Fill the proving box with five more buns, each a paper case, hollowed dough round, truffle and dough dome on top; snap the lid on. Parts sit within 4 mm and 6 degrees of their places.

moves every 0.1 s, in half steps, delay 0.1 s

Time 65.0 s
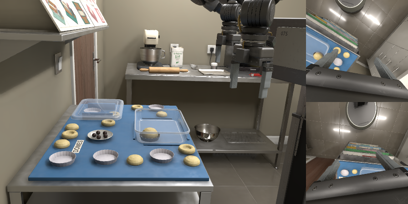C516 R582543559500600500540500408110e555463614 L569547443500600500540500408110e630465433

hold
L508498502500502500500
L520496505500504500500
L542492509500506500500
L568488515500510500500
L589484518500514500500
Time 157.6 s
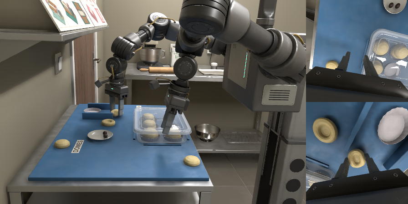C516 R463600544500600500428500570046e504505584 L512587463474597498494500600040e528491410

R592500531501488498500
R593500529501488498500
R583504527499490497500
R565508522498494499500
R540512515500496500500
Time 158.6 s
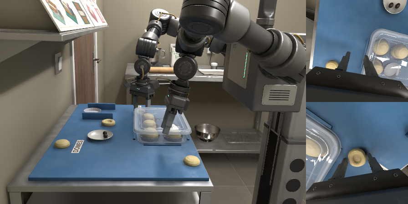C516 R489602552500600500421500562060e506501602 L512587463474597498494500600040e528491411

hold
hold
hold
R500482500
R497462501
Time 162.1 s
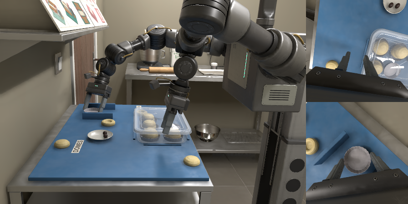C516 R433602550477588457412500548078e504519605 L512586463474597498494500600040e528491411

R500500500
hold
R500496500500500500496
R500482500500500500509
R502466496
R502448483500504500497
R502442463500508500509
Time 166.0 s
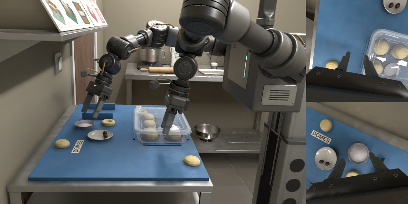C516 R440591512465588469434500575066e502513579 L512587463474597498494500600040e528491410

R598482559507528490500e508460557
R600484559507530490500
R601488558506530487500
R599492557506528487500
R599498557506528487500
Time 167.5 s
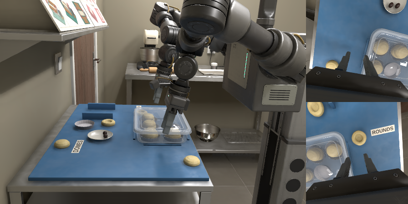C516 R506587549478598498492500600040e509492603 L512586463474597498494500600040e528491410

hold
hold
hold
R501514498 L501516503
R501528498 L501530503
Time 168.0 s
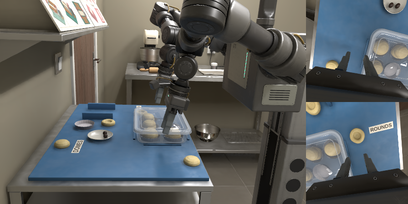C516 R507587550479598499494500600040e509492603 L512586463474597498494500600040e528491411

R501532498 L500534500
R499524497 L497524501e491514505
R501512494 L500512504
R502504492 L501504512
R501498489 L500498513
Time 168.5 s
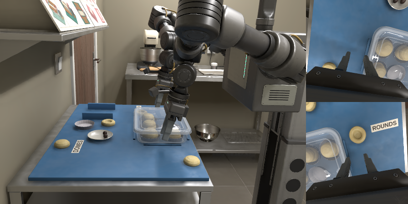C516 R507593549479598499494500600040e507497601 L512592463474597498494500600040e525496412

R502496487 L498498513
R500488487 L499488511
R501476489 L499476511
R496470494496498500500 L495470515
R488472503 L486472524
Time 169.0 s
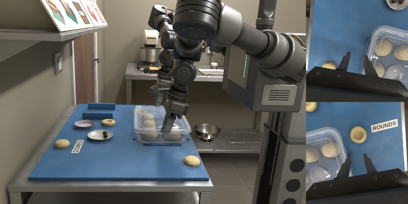C516 R507591549479598501495498600039e507495599 L512591464474597497493502600039e525494414

R467482522 L464482543
R446492538e513502560 L444492560
R427498554 L426498575
R419500561 L418498583
R419498563 L416498586e471508570
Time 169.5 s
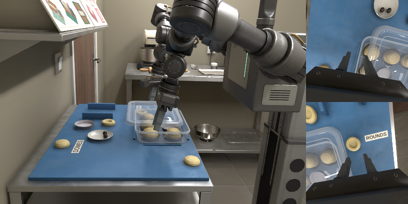C516 R498587556479598501494498600039e510494611 L503587472475597496493502600039e522492421

R419496563 L417498584e473508574
R417496562 L417498584e476510577
R416498564 L416498586
R416500564 L416498586
R416498564 L416498586
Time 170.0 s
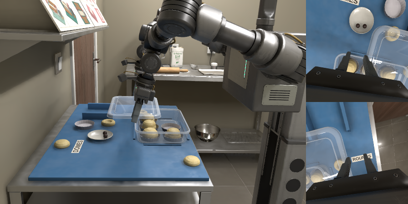C516 R478587574479598500494499600039e515498625 L483587489475597496493502600039e516494440

R417498562 L417498584
R417496562e501506507 L417498584
R419498563 L417498584
R419498561 L418500583
R431508551497500501500 L431510573
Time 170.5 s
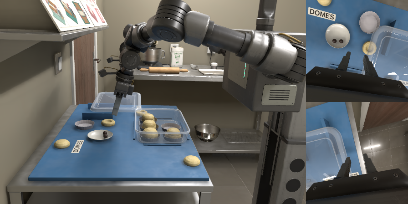C516 R458587592480598500494499600039e516500629 L463587507475597496493502600039e513500462

R444520537 L446518561
R467534517 L467534540
R484540501 L484542523
R497540492 L496542513
R500530491 L500532509
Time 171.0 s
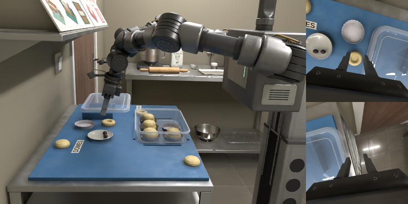C516 R447594602480598500495499600039e513506627 L451593517475597496493502600039e513509480

R500518500 L502518501
R498506508 L503508493
R499500511 L503500490
L502500492
hold
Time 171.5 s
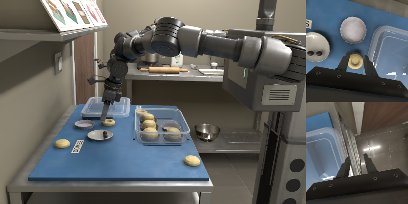C516 R446598603479598499494500600040e513509628 L451598516474597498494500600040e512512477

hold
R500488500 L500486500
R501474498 L501474498
R502466492500496500500 L503464493501494498500
R504472482500492500500 L507468486501486494540
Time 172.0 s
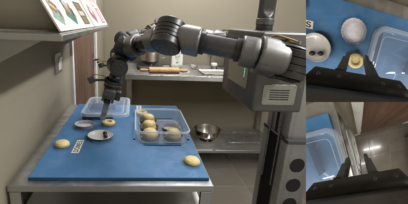C516 R446596603479598499494500600040e513508629 L451595516474597498494500600040e512510476

R505482462500482500500 L513478477501476489540
R505492443500474500525 L517490470502468487540
R508498424501464498500 L519498465504462487532
R510498414501460498500e486486460 L518500462504458487500
R511498408501458498500 L517498464504458487500
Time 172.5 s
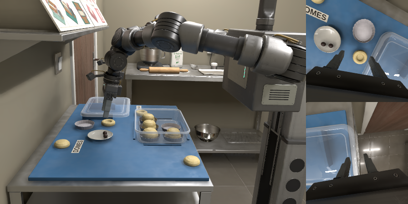C516 R448592593480598496478500598046e512505625 L454591511482598495473500596082e512508475

R510496410500458500500 L519496465504460487500e499494484
R511498412500458500500 L521496466507460486500e498490472
R510498414500460500500 L520498468509460486500e497490465
R512498410501458498500 L520498468509460486500e498490463
R510498410501458498500 L518496467510460489500e497490456
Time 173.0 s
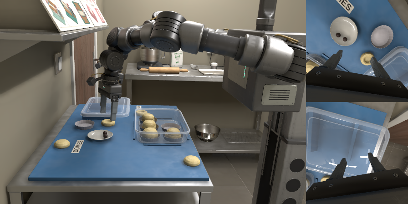C516 R450591572483598490446500584065e509502614 L459590502495600497442500582085e512507469

R511498412501458498500 L518496467510460489500e497492450
R511498412500458500500 L517496468511458490500e498492444
R512498410500458500500 L517496468511460490500e500494440
R512498410500460500500 L517496468512460493500
R512498410501458498500 L517496468512460493500
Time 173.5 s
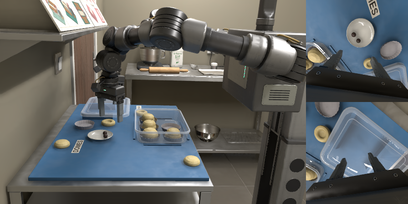C516 R452591551488598485420500560065e505501599 L463590495503600505418500558085e511505457

R511498412501458498500 L516496468512460493500
R511498412500458500500 L515496469514460494500
R512498415500460500500 L515496469513460495500
R511498417500460500500 L515496469515460496500
R511498423500464500500 L515496469515460496500
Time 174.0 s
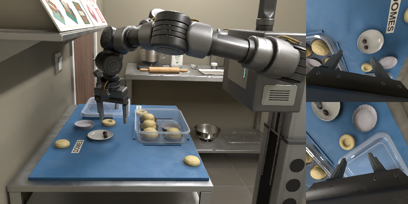C516 R455591529495598483404500529065e505502580 L467589487505598517404500527085e512508438

R508498442500472500500 L513496469516460499500
R505500462500482500500 L512496470514460498500
R502500483 L514494471515460501500
L511494472515460501500
R502500501500500500500 L512496470514460502500
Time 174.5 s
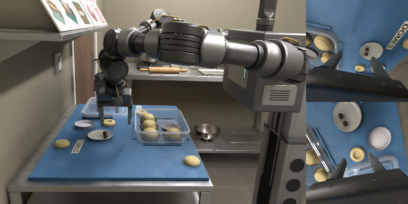C516 R457591516499598483400500508065e506503568 L470588479498595530400500493085e517513419

L511496468514460502500e537520427
L511496468513460504500e540516431
L509494467513460504500
L510496469513462504500
R499498502 L509494471513464506500
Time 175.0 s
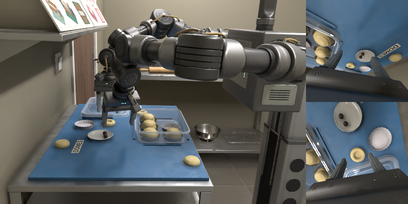C516 R457591516499598483400500508065e506503567 L472587472483591538408500460085e526518401

L509498478509472504500
L504496487506482505500
L501500494
hold
hold
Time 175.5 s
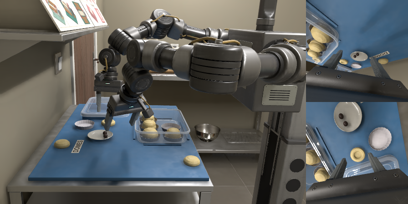C516 R457591516499598483400500508065e506503568 L474586467472587540418500442085e533522393

hold
hold
R500520500
R500544500
R502560501
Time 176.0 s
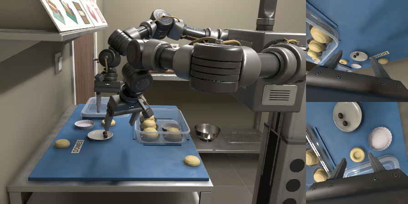C516 R457593516499598483400500508065e506503567 L474586467472587540418500442085e533522393

R499558502
R500542500
R500526500499500502481
R502512501 L502498501
R502504501500500500500 L502496501
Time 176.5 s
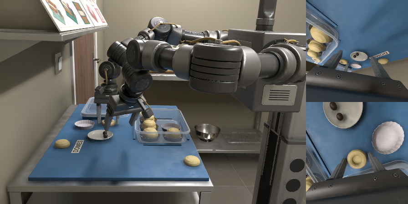C516 R457604516499598483400500508059e504511567 L474586467472587540418500442085e533522393

R500500500
hold
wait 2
L500500500
R500496500
R500482500
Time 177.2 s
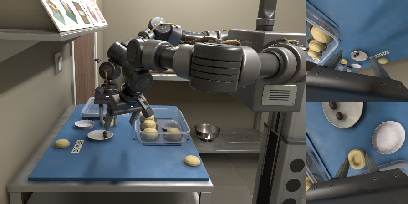C516 R457604517499598483400500508047e504512567 L474586467472587540418500442085e533522393

R504462500
R521434497500498500500
R545418495
R573422491500496500500
R600440486500494500500 L499500502
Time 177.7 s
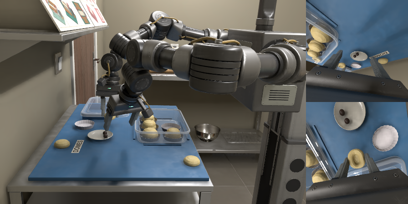C516 R460593516499598483400500507046e505503570 L474586467472587540418500442085e533522393

R614468484500492500500 L491502509
R620488482501492498500 L481504522
R621500483501492498500e506478514 L462508542
R620502482501492498500e506480505 L444508562
R621500483498492499500e507482499 L430510575
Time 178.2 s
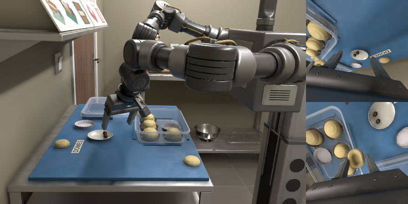C516 R486585512499599483400500502046e508492578 L470586470472587540418500442085e530522397

R619502484499492497500 L426510580
R612500485499492497500 L426512580
R604504483501492498500 L425510582
R579518487 L423510581
R548536492500496500500 L426510580
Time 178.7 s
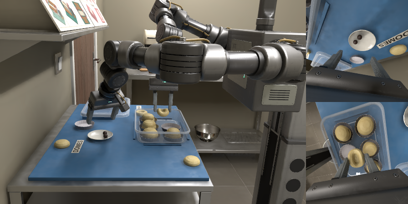C516 R514585508501598482400500495046e509489575 L453589489472587540418500443085e516523419

R521550497 L427510578
R508556502 L431510573
R501550503 L446508556
R500538500500500500514 L465504536
R501520498 L483500516
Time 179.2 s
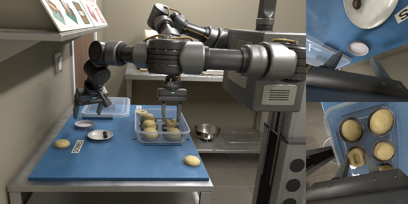C516 R520596507501598483400500493046e507497571 L436591507472587540418500443085e509524448

hold
hold
hold
hold
R499484502 L500530500
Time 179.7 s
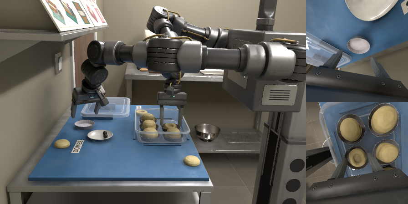C516 R520599507501598483400500493060e506499570 L434591509472587540418500442085e509524453

R498466504e509468509 L498554499500500500497
R491450514502494501500e512454521 L500562500
R483446530503486499505e512452535 L500544500
R471460555504476500500 L500522500
R461480572506470501500 L502510501500500500497
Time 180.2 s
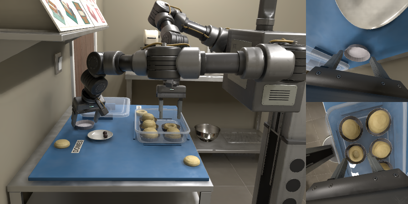C516 R519591509501599484401500489060e508492574 L434601509472587540418500442082e509530455

R453496584508464502500
R450500585508462502500 L499500502500500500497
R449500587508462502500
R451500587507464503500 L500498500
R451500587507464503500e511486552 L502498501500500500496
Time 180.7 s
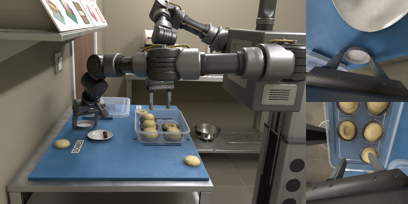C516 R508588528504599490408500461065e509488589 L434602509472587540418500442078e509530455

R449500587506462505500 L502498501500500500509
R449500587508462506500
R450500585508462506500 L501496498500500500497
R452500581506464505500 L500482500500500500509
R455500576505466504500e507510550 L502464501
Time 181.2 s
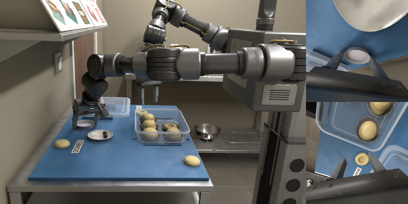C516 R496588550503600497424500435065e512486602 L434602509472587540418500442077e509530454

R467502560505474504500e503514539 L516446503500506500500
R478502541503484504500 L536438508498514499500e499452464
R489500519504492502500 L558444513500526500500
L581462517501534498500
L592478520501540498500
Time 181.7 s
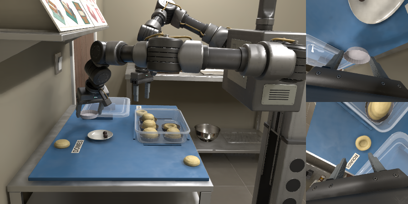C516 R489589563500600500438500422065e513487610 L440590511475587541414499449077e509522448

L593486523501542498500
L594488525501542498500
L597490525501542498500
L600490524500542500500e507484477
L599496521500542500500
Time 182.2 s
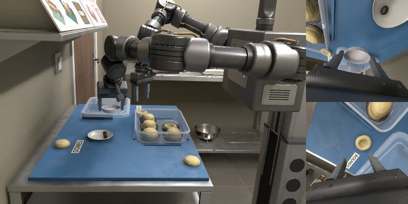C516 R489589563500600500438500421065e513487609 L462586516490587548402500480077e511520437

L596498522501542498500
L596500522501544498500
L596500522499542497500
L596500522498542499500
L596500522500542500500
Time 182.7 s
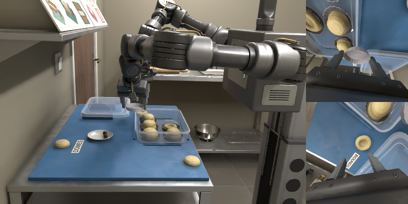C516 R489589562500600500438500421065e513487609 L486586521507587548401500515077e512518434

L597500520500542500500
L597500520501542498500
L593500518501540498500e498490523
L583502516500536500500
L571508514500530500500
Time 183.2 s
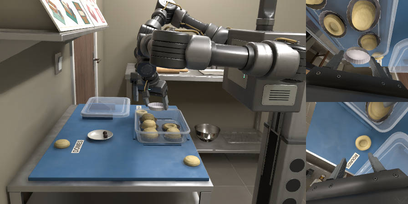C516 R489589562500600500438500421065e513487609 L509586526523587543412500548077e511517437

L547526509500520500500
L524544505501512498500
L508558502
L503560499
L500552500
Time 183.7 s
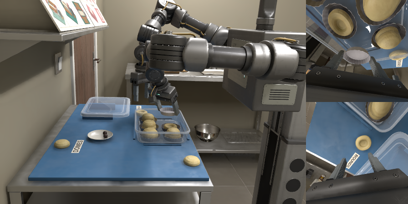C516 R489589562500600500438500421065e513487609 L519593528530587538421500562077e510521441

L500538500499498502510
L500520500499498502504
L501508498
hold
hold
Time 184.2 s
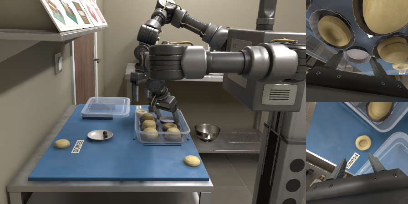C516 R489589562500600500438500421065e513487609 L519601528530587538421500561081e510527441

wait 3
L500482500
L498462499500502500500
L495442497497508501500
L493436492496516503460
L485446486493526505460
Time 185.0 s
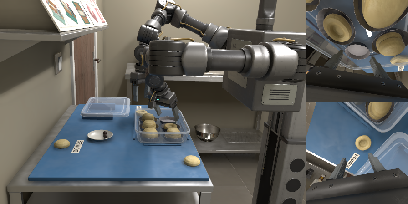C516 R489589562500600500438500421065e513487609 L519595527530588538422500563081e510523441

L478466481492532507460
L473486478491538509460e503444539
L471496477490540511472
L472500475492542512500
L472500475492542512500
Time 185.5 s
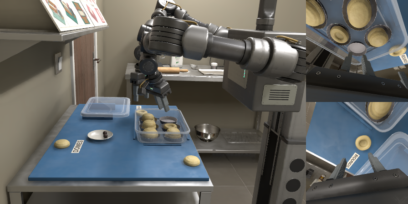C516 R489589562500600500438500421065e513487609 L513588523532592524441500581022e511509449

L471500477494542513500
L471502477493540514500
L469502476496540513500
L469500476496540513500
L468500478498542514500
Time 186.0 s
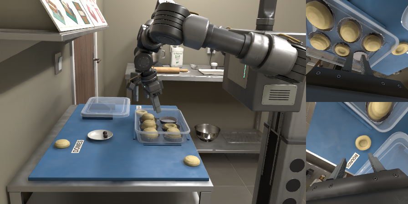C516 R489589562500600500438500421065e513487609 L506588517528596508472500596022e512501457

L468500478498542514500
L468502480499542515500
L469500481499540515500
L469500481502540514500
R502500496 L468500478502540514500
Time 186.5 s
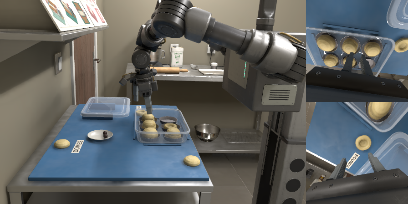C516 R489589562500600500438500421065e513487609 L499588512517598499507500600022e514495462

R501498480 L468500480504540515500
R503498461 L469500481505540513500
R503500448 L469500481505542513500
R505502449 L469500481506542512500e507482486
R502500468 L468500483507540512500
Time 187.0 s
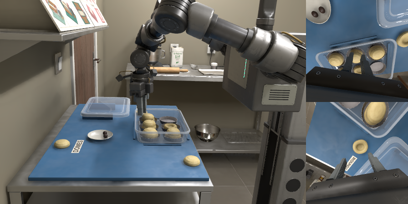C516 R489589557500600500438500421065e511487605 L491588508505600498540500592022e515492460

L468498484507540512500
R500500500 L469498485507540512500
L469500485508540511500
L470500483511540510500
L470500483511540510500
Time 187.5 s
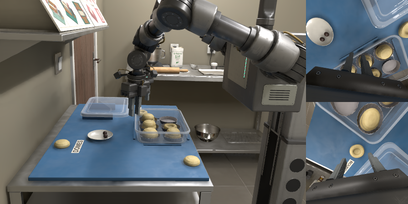C516 R489589553500600500438500421065e511488601 L483588504496600504569500573022e516489454

L470500483511540510500
L471500486512540508500
L471498486513540506500
L472498484513542506500
L472498484513542506500e498522459
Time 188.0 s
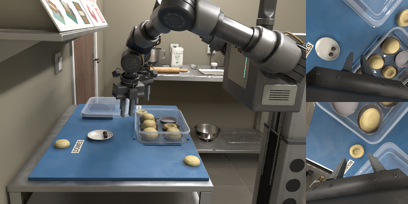C516 R489589552500600500438500421065e511488601 L476588500492599515589500545022e517490445

L474500485513540504500e497524461
L474500485514540502500
L474500485514542502500
L475500488514542502500e496526480
L476502486515540501500e494530486
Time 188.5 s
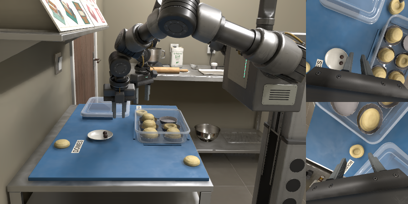C516 R489589552500600500438500421065e511487601 L469588496497596529599500512022e516494438

L477506484513540500500e492530494
L475504483513540500500e489528508
L477506484514542498500e488532516
L477506484515540496500e486532529
L478506485513538495500e485532535
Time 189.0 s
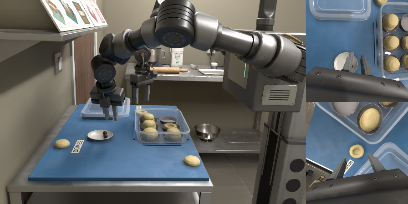C516 R489589552500600500438500421065e511488601 L463589493509592539598500478022e514502437

L480506486511536496500
L486504489508528497500
L490502493505518498500
L497500496503508499500
hold
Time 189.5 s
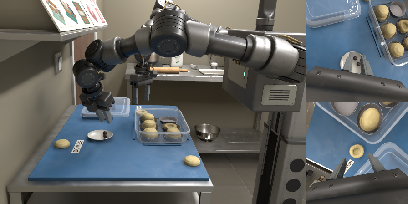C516 R489589552500600500438500421065e511488601 L459590490522588543588500453022e511508446

hold
L500500500
hold
L499510502
L500528500
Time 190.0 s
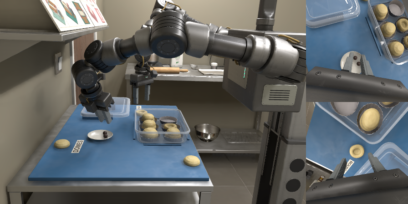C516 R489589552500600500438500421065e511488601 L459590489523587543588500452022e511508446

L500546500
L501552498
L500546500
L500530500
L500516500
